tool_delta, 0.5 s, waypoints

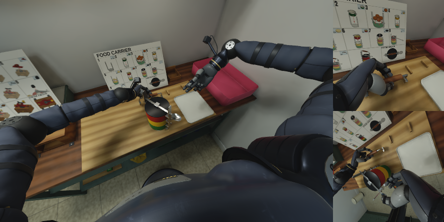R 99 363 378, -72 22 -65, -9 91 40, 29, tips 15 25 125, 24 69 125, 7 68 125, -10 40 66, -22 39 59. L -105 530 480, 66 74 14, 31 -9 -95, 13, tips 15 -33 124, 23 -61 125, 5 -61 125, -10 -42 56, -22 -41 52. Head -19 56. Camera 618, 0 83 56, 100 0 0

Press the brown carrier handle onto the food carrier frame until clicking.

R500500500500500500501t500500500i500499500m500500500r500500500l500500500 L566545453478497524487t501484495i499508497m500508496r499499499l501501501 E504499
